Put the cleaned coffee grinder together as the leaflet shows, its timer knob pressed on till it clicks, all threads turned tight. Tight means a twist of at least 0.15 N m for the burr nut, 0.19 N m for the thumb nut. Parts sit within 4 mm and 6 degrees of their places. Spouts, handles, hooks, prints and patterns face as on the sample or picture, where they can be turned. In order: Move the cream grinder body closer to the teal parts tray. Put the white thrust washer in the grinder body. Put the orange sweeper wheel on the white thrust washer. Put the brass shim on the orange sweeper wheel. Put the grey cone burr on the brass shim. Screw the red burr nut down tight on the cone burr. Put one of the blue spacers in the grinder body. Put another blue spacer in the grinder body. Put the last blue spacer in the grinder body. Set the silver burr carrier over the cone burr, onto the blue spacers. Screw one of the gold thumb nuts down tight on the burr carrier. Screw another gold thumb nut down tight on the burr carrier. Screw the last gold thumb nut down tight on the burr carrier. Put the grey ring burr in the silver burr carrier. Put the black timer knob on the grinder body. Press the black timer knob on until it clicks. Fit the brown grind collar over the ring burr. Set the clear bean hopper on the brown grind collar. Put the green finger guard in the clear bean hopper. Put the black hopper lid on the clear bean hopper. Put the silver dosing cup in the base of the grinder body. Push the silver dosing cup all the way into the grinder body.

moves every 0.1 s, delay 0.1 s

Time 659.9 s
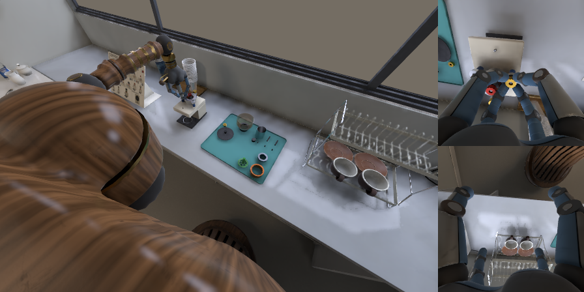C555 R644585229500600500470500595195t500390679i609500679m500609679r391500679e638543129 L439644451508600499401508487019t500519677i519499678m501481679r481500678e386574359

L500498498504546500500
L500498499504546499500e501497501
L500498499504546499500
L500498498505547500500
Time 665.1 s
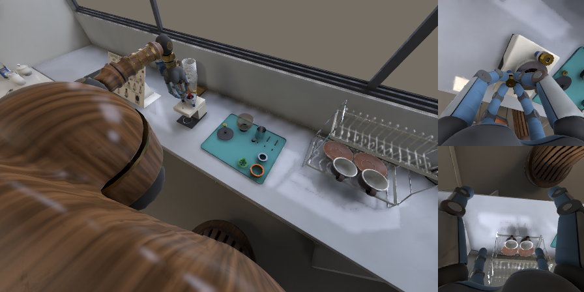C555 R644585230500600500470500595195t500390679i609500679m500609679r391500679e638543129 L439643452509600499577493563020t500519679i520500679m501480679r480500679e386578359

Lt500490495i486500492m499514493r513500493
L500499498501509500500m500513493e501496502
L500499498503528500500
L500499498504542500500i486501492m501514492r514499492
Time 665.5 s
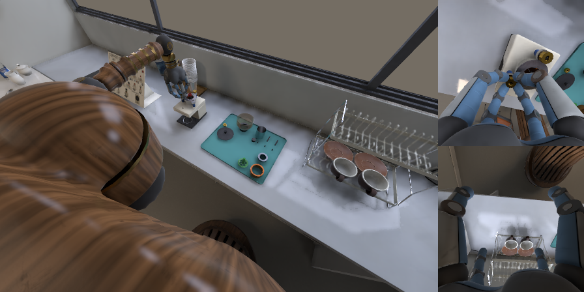C555 R644585229500600500470500595195t500390679i609500679m500609679r391500679e638543129 L439644451509600500588493547019t500519679i519499679m500480678r480501679e386577358

L500499498504546500500t500489494i484501491m501516492r516499491e501498501
L500499499504546500500t500486492i481501489m501518490r518499489
L500499499504546500500m501518490e501496501
L500499499504547500500t500487493r518498490
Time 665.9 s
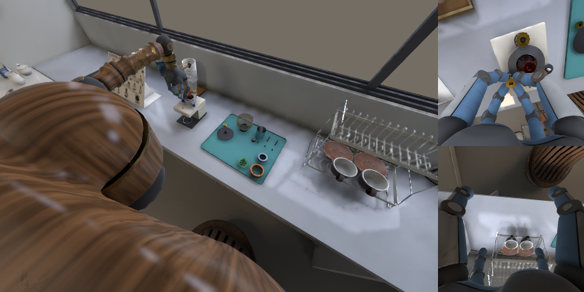C555 R644585229500600500470500595195t500390679i609500679m500609679r391500679e638543129 L439644451508600500597492477019t500519679i519499679m500480678r481501678e386576358

L499499499504547500500i481502489e501497501
L499498499504546499500
L499499499504546499500e500498500
L499499499504546500500
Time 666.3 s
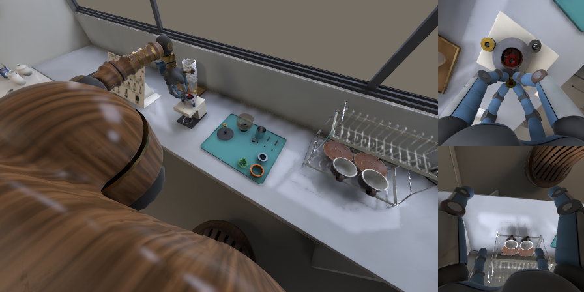C555 R644585229500600500470500595195t500390679i609500679m500609679r391500679e638543129 L439644451509600500558494418019t500519679i519500679m500481678r481500678e386575358

L500499499504546500500
L500499499504547500500e502498502
L500499499505547499500
L500499499505546499500m502518490r517498491e500498501
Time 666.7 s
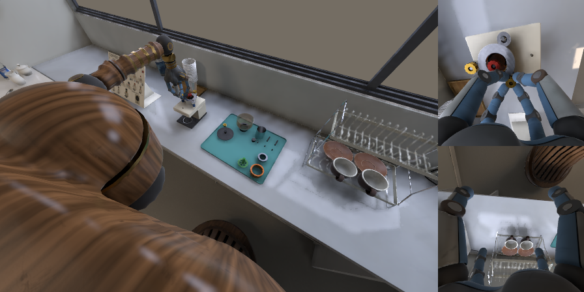C555 R644585229500600500470500595195t500390679i609500679m500609679r391500679e638543129 L439644451508600500489500401019t500519679i519500679m500480678r481500678e386574359

L500499499504546500500
L500499499504546500500e502498502
L500499499504546499500
L500499499504547499500m501519489e501499501
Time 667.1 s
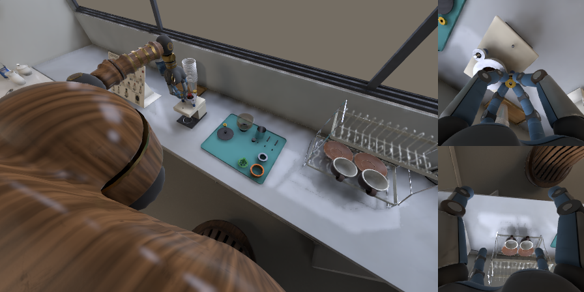C555 R644585230500600500470500595195t500390679i609500679m500609679r391500679e638543129 L439644451508600499427506432019t500518678i519500679m501480679r481499678e386574359

L500498499505547499500
L500498499505546500500e500499500
L500499499504546500500
L500499499504546499500e501498501
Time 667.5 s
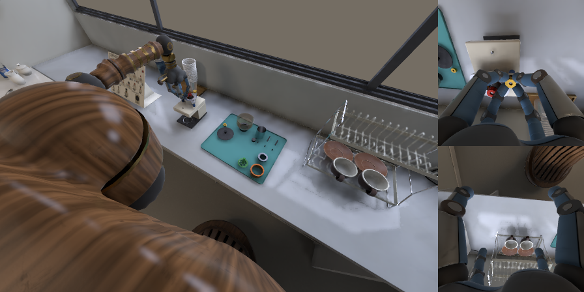C555 R644585229500600500470500595195t500390679i609500679m500609679r391500679e638543129 L439644451508600499400508498018t500518678i519499679m501480679r481499678e386573359

L501498499504546499500
L501498499504547500500i480502489m502520488
L501499499504547499500e501500500
L501498498504546499500
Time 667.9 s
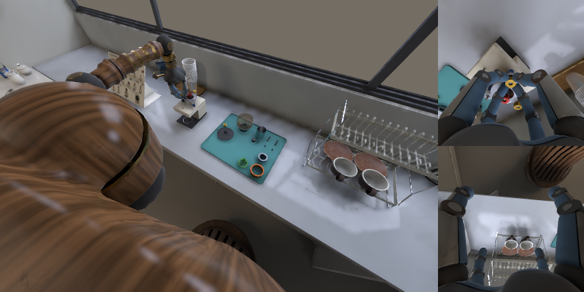C555 R644585229500600500470500595195t500390679i609500679m500609679r391500679e638543129 L439644452508600499424507564019t500518678i519499679m501480679r481499678e386573359

L500498498505546500500e501498502
L500499498505546499500
L500498498504546499500e500499500
L500498498504546500500t500494497i490501495m501511495r509499495
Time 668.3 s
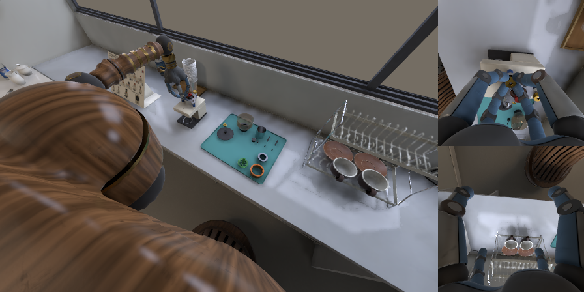C555 R644585229500600500470500595195t500390679i609500679m500609679r391500679e638543129 L439644452509600500484501599019t500518678i519500679m501480679r480499679e385572359

L500498498504547500500t500499500i500499500m500500501r501500500e502499502
L500499498503541499500t500501500i501500500m500499500r499499500
L500499498502522500500t500501499i501500499m501498499r499499499
L500499498501506500500t500501499i502501499m501498499r498499499
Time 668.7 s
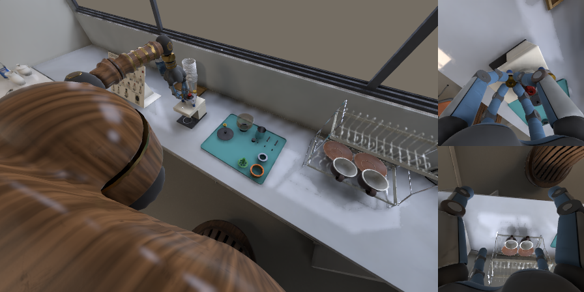C555 R644585229500600500470500595195t500390679i609500679m500609679r391500679e638543129 L439644451508600500539497592023t500521679i521499679m500478679r479499679e385572359

Lt500502500i503501500m501497500r497500500
Lt500503499i503501500r497500500
L500498499499494500500i502500500r499500500
L500497499498476500500t500502500m499499500r499500500e501497501
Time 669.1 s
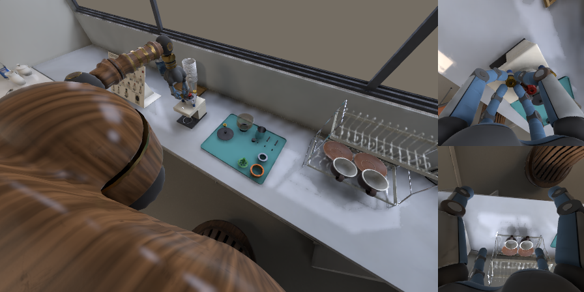C555 R644585229500600500470500595195t500390679i609500679m500609679r391500679e638543129 L439644451509600499536497593028t500523678i524500679m501476679r476499678e386572359

L500496499497460500500i501500500
L499495499496454500500m499500500r499501500e501497501
L500496499496454500500e502498502
L500497499496454500500e502499502
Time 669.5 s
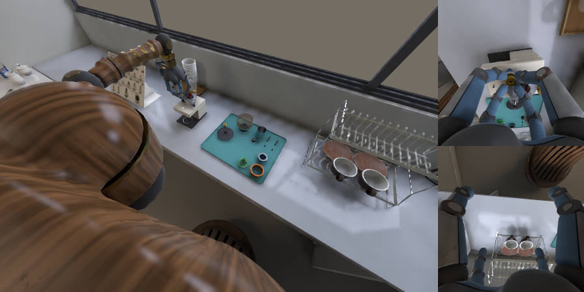C555 R644585229500600500470500595195t500390679i609500679m500609679r391500679e638543129 L439642452509600500471503596030t500525679i525500679m500475679r475500678e385571359

L500498498496454500500
L500498498496454500500
L500499499496454500500e503501503
L500499499496454500500
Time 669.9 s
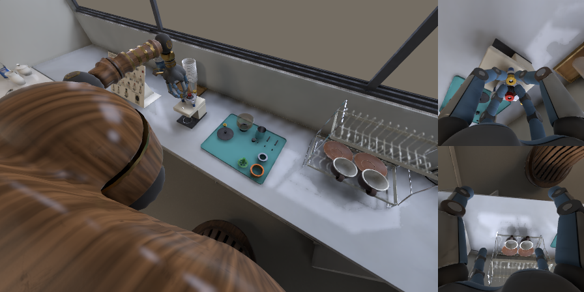C555 R644585229500600500470500595195t500390679i609500679m500609679r391500679e638543129 L439642451509600500416508553030t500525679i525500679m500475679r475500678e385572358

L500499499496453500500e502499502
L500500498496453500500
L500499499496454500500
L500499499495454500500e503500502
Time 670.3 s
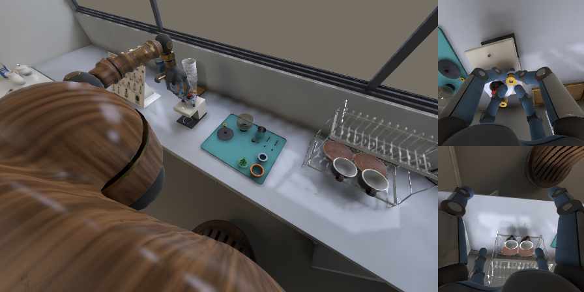C555 R644585229500600500470500595195t500390679i609500679m500609679r391500679e638543129 L439642451509600500402509484030t500525679i525500679m500475679r475500678e385573358

L500498499496454500500
L500498499496454500500e501498501
L499499498496454500500
L499498499496454500500
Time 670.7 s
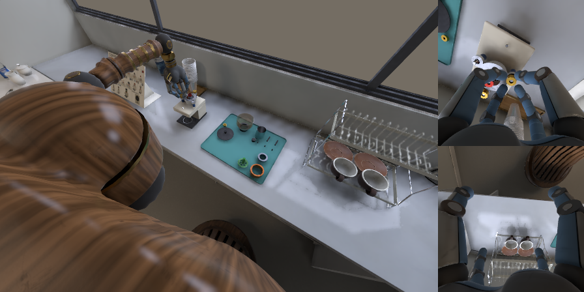C555 R644585229500600500470500595195t500390679i609500679m500609679r391500679e638543129 L439642451509600500437505423030t500525679i525500679m500475679r475500678e385572359

L500499499496454500500e502502501
L500499499496454500500
L500499499496454500500e502499502
L500499499496454500500
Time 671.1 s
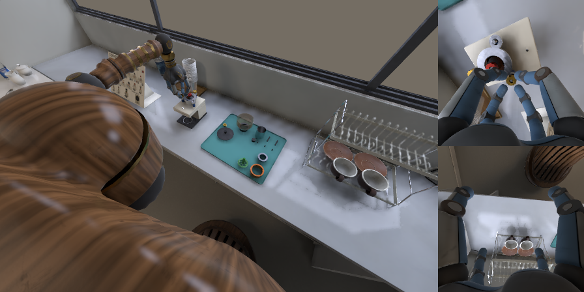C555 R644585229500600500470500595195t500390679i609500679m500609679r391500679e638543129 L439642451509600500503499400030t500525679i525500679m500475679r475500678e385572359

L500499499496453500500
L500500498496453500500e501503500
L499501498496454500500
L499502498496454500500e501500501
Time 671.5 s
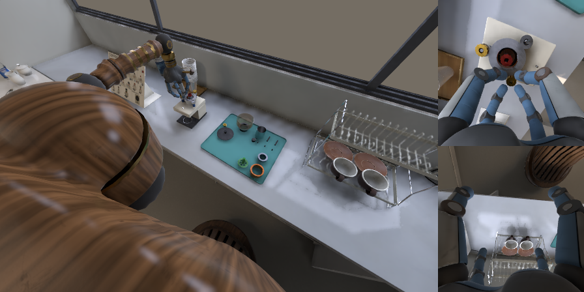C555 R644585229500600500470500595195t500390679i609500679m500609679r391500679e638543129 L439642452509600500568494427030t500525679i525500679m500475679r475500678e386574359

L500503499496454500500t500499500i499500500m500502500r501500500
L500501499496454500500t500496500i496500500m500505500r504500500
L500501499496454500500t500496500m500505500e502503501
L500500498497466500500t500496500i495500500m500506500r504500500
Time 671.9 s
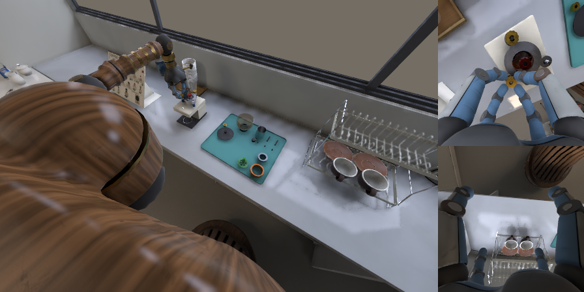C555 R644585229500600500470500595195t500390679i609500679m500609679r391500679e638543129 L439644452509600499599491491023t500522679i522500679m500479679r478500679e386575359

L500499498499486500500t500501500i495500500m500501499r502500500
Lt500501500i495500500r500501500
L500499499500500500500t500495498i494500497m499508496r506500497
Lt500488495i486500491m499518492r515500492
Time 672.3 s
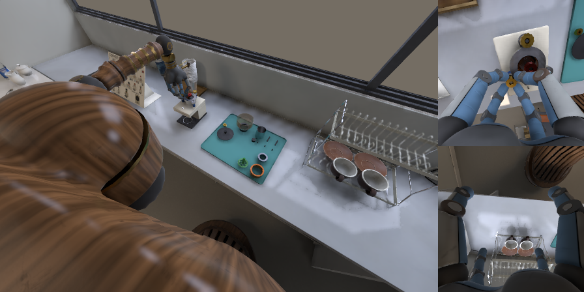C555 R644585229500600500470500595195t500390679i609500679m500609679r391500679e638543129 L439644452509600499600491504022t500521679i519500680m500480679r479500679e386575359

Lt500486493i481500488m500521489r520500489
Lt500488493i483500490m500519489r518500490
Li484500491
L501498498
hold
Lt500487493i483500490m500520489r518500490
Lt500486492i480500488m500522487r520500488
Lt500484491i478500486m500525485r523500486
L501498498501505500500i477500486m500526484r524500486
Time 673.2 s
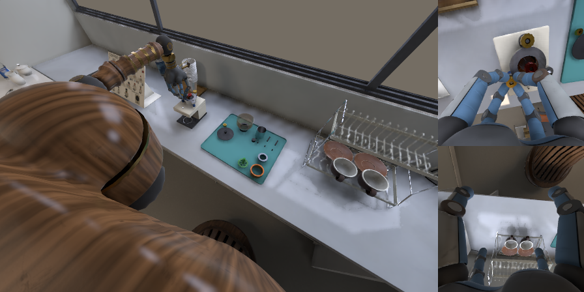C555 R644585229500600500470500595195t500390679i609500679m500609679r391500679e638543129 L439644451509600499600491504018t500520678i518500678m500482678r480500678e386575358

L501498498502522500500
L501498498504539500500t500483491e501496502
L501498498504546500500
L501498498504547499500
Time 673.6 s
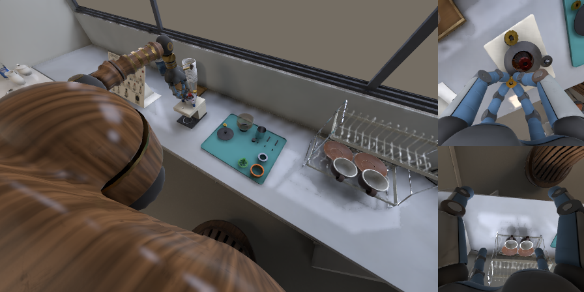C555 R644585229500600500470500595195t500390679i609500679m500609679r391500679e638543129 L439644451508600500589493455018t500519678i519500678m501481679r481499678e386574358

L501498498504547499500e501499501
L501498498504547500500
L501498498504547500500e502498502
L501498498504547499500
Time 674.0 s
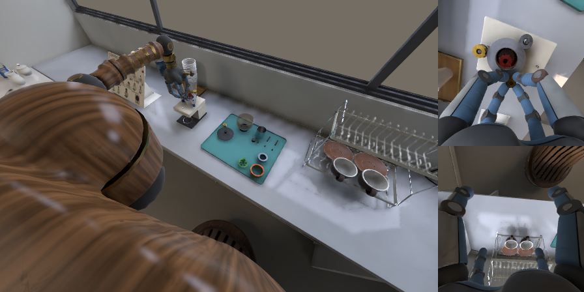C555 R644585229500600500470500595195t500390679i609500679m500609679r391500679e638543129 L439644451508600499537496407018t500519678i519500678m501481679r481499678e386573359

L501498498504546499500e501498501
L501498498505546499500
L501498498505547500500m500528482r523502486e501500501
L501498498504547500500
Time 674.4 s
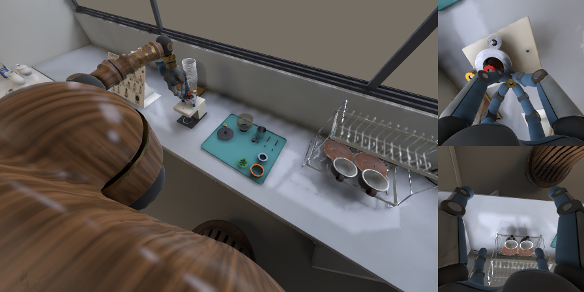C555 R644585229500600500470500595195t500390679i609500679m500609679r391500679e638543129 L439644451508600500467503406018t500518678i519499678m501481679r481499678e386573358

L501498498504547500500e501497501
L501498498504547499500
L501498498504547499500e501499501
L501498498504547499500
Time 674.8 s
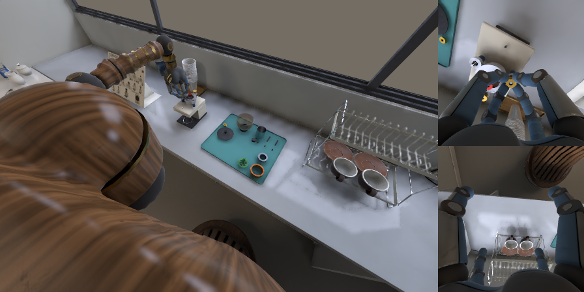C555 R644585229500600500470500595195t500390679i609500679m500609679r391500679e638543129 L439644451508600499413507452018t500518678i518499678m500481679r481499678e386572359

L501498498505547499500e500500500
L501498498505546499500
L501498498504542499500e500498500
L501498498503537500500i478501487m502528482r523499486
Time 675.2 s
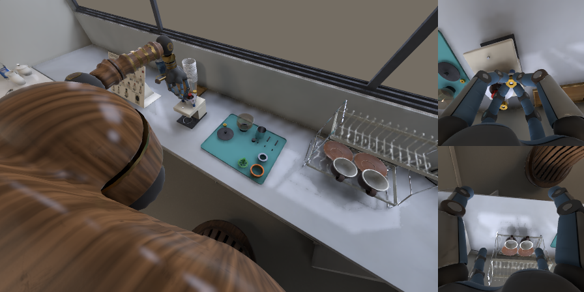C555 R644585229500600500470500595195t500390679i609500679m500609679r391500679e638543129 L439644451508600500402508518018t500518678i518498678m499481679r480501678e385572358

L501498498503533500500i479502487m503529481
L501498499503532499500
L501498499503533499500i480503488m505529481r524497486e501498501
L501498499503533499500
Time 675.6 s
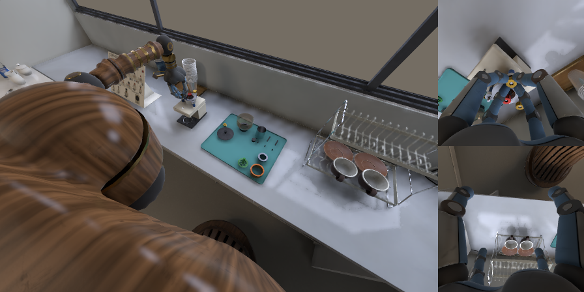C555 R644585229500600500470500595195t500390679i609500679m500609679r391500679e638543129 L439644451508600500423506564018t500519678i517497678m497481679r480502678e385572358

L501498499503533499500i480506488m507529481r525495485
L501497498503533499500
L500497498503533500500t500484490i480511488m509529481r523491486e501498501
L500498499503532500500
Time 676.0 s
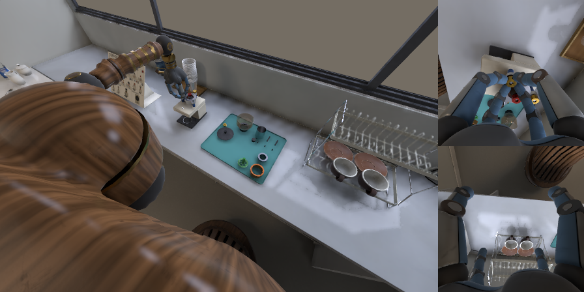C555 R644585229500600500470500595195t500390679i609500679m500609679r391500679e638543129 L439644451508600500463503593018t500519679i517494678m496482678r481505678e385572358

L500497499502523500500i480514488m511528481r522488486
L500497498
Lt500483490i480516488m512527482r520486488
Li479518488m513526482r519485488
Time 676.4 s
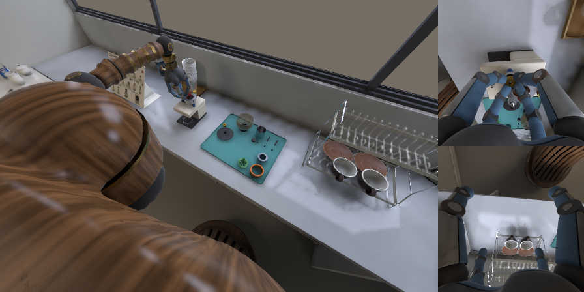C555 R644585229500600500470500595195t500390679i609500679m500609679r391500679e638543129 L439644451508600500482502598017t500520678i519493678m495483678r483504677e385572358

L499498499500501499500t500484491i480513488m508525483r518491489
Lt500493496i491507496m504511494r508496496
Lt500499500i500499500m500499500r500504500
Lt500501500i501500500r499504500
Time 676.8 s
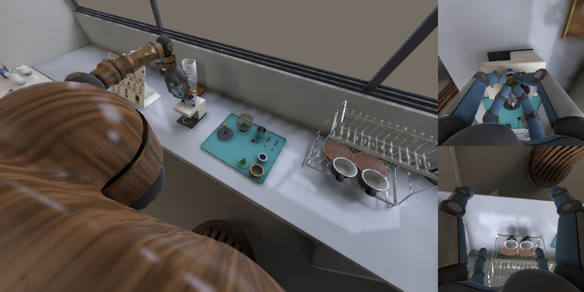C555 R644585229500600500470500595195t500390679i609500679m500609679r391500679e638543129 L439644451509600500483502599019t500521679i519493678m495483678r482499678e385572359

Lt500501499i502500500m501498500r499504499
L499499499t500501499i502501500m501498500r499504499
Lt500503499i504501499m501497499r497503499
Lt500503500i504501500m501496500r497502500
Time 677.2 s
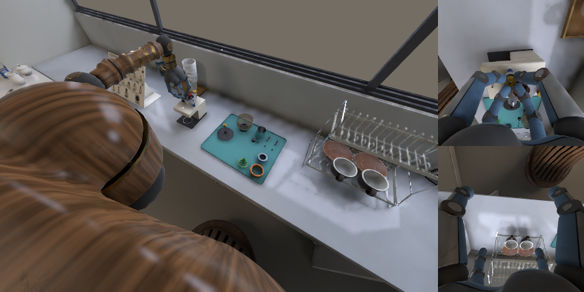C555 R644585229500600500470500595195t500390679i609500679m500609679r391500679e638543129 L439644451509600500483502599024t500523678i522493678m495480678r479503677e385572358

Lt500502500m501497500
Li502502501m502497501r498499501
Li501504501m503497501r498497501
L500495498i501505501r498497501
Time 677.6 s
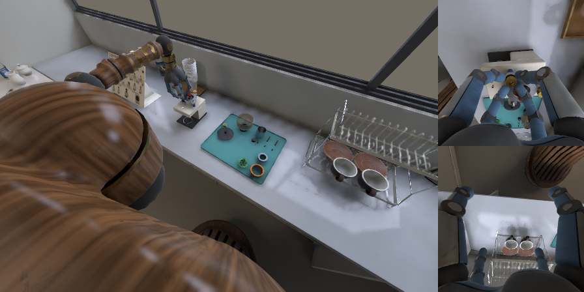C555 R644585229500600500470500595195t500390679i609500679m500609679r391500679e638543129 L439644451509600500483502599030t500525678i525495679m497476679r476503678e385572358

L501490498i501504500m502498500
L504483497r498498501e501489502
L508477496i498501500m501501500r500499501
L518477492500493501500i497501499m501502499r502499499
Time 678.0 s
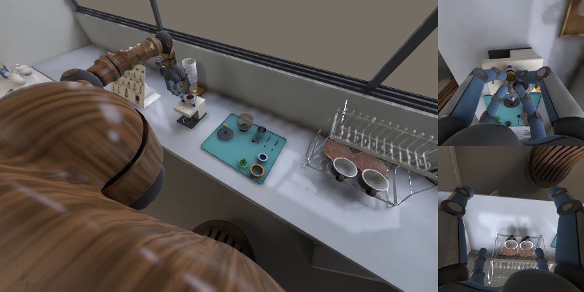C555 R644585229500600500470500595195t500390679i609500679m500609679r391500679e638543129 L441637451509600500483502599031t500525678i525499679m499474679r475500679e385568359

L531480487499484501500t500495498i491501496m501508496r509500496
L539488485498476501500t500498500i498500500m500502500r502500500e511494509
L542497484497469501500t500497499i495500498m500504498r505500498e513495511
L543504483497466501500t500493496i489500494m500511495r511500494e515498512
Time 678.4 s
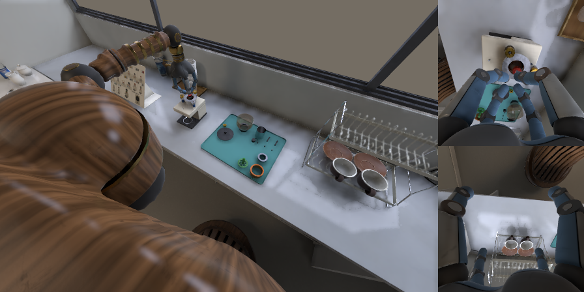C555 R644585230500600500470500595195t500390679i609500679m500609679r391500679e638543129 L457632445507600500450503586024t500522678i520500677m500479677r479500678e388565362

L541508483497465501500t500501500i499500500m500500501r501500500e516503512
L541509484498465501500t500498500i496500499m500504499r504500499
L540512484498465501500t500494498i492500496m500508496r508500496
L541510484498465501500t500503501i505500502m500496502r495500502e521508513
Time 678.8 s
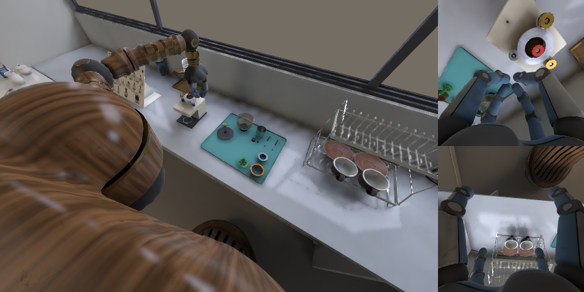C555 R644585229500600500470500595195t500390679i609500679m500609679r391500679e638543129 L475636438504600500412504548011t500517676i512500674m500486674r487500674e395566367

L540511484498464501500t500505503i510500505m500491505r490500505e522506513
L540514484499464501500e523506513
L539518484499464501500e525511513
L538522485499464500500i502500501e526516512
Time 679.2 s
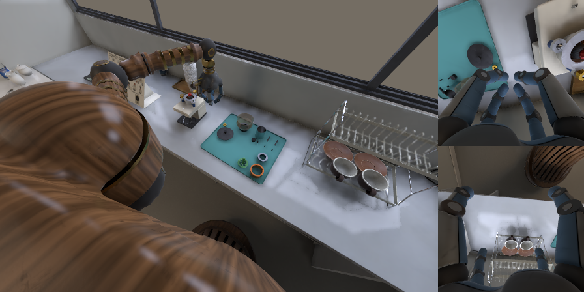C555 R643585229500600500470500595195t500390679i609500679m500609679r391500679e637543129 L493643431502600500400502495025t500522679i522500679m500478679r478500679e405570372

L535527487499463501500e525518510
L530533488499463501500e524521508
L523537490500465501500e520523505
L516538492500470501500
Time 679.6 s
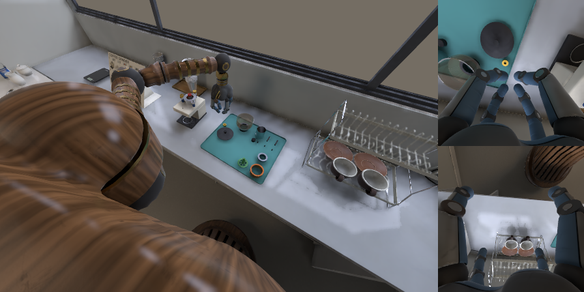C555 R643586229500600500470500595195t500390679i609500679m500609679r391500679e637543129 L507658426500600500418500442025t500522679i522500679m500478679r478500679e415579376

L509535495500482500500
L504527498501492500500
L500518499
L499509499
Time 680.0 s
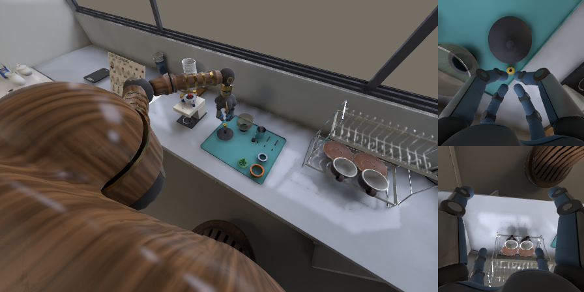C555 R643585229500600500470500595195t500390679i609500679m500609679r391500679e637543129 L510671425499600500430499429025t500522679i522500679m500478679r478500679e419587376

hold
hold
L499499499
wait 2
L499500500
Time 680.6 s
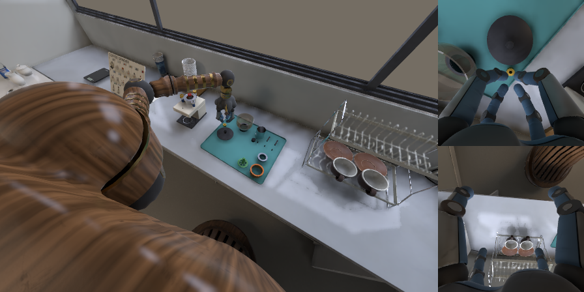C555 R643585229500600500470500595195t500390679i609500679m500609679r391500679e637543129 L509672425499600500430500429025t500522679i522500679m500478679r478500679e419588375

hold
hold
hold
L499504499
L499510499
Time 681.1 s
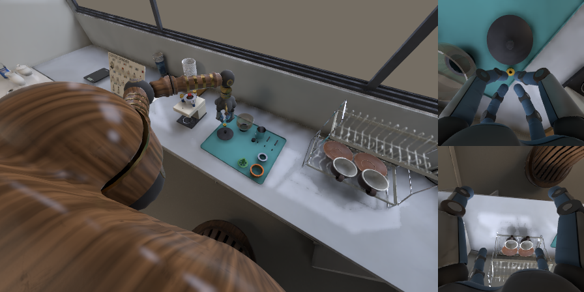C555 R643585229500600500470500595195t500390679i609500679m500609679r391500679e637543129 L509673425499600500430500429025t500522679i522500679m500478679r478500679e419588375

L499516500e504506500
L499519500e504508499
L499516499e504508499
L499511499e503506499
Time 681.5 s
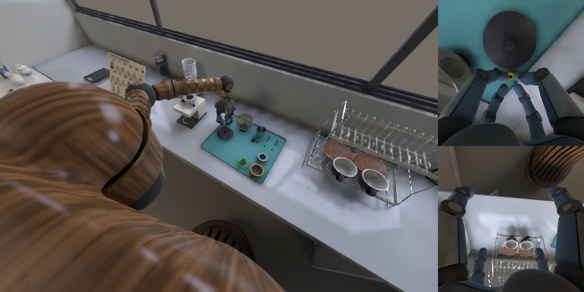C555 R643585229500600500470500595195t500390679i609500679m500609679r391500679e637543129 L509680425500600500430500429025t500522679i522500679m500478679r478500679e420592375

L499507500e502505499
L500506500t500497500i497500500m500503500r502500500e503504500
L502503501500502499500t500497499i495500498m500505498r504500498e505502501
L505500502500504499500t500498500i498500500m500502500r502500500
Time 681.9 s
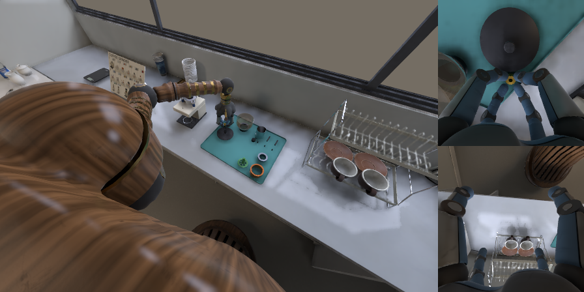C555 R643585229500600500470500595195t500390679i609500679m500609679r391500679e637543129 L510683426500600500429500430021t500520679i520500679m500480679r479500678e421593375

L506499503500504500500t500498499i496500498m500504498r504500498
L507500503500505500500t500495498i493500497m500507497r507500497
L507500504500505500500t500496498i494500497m500506497r506500497
L506500503501504500500t500498499i497500499m500503499r503500499
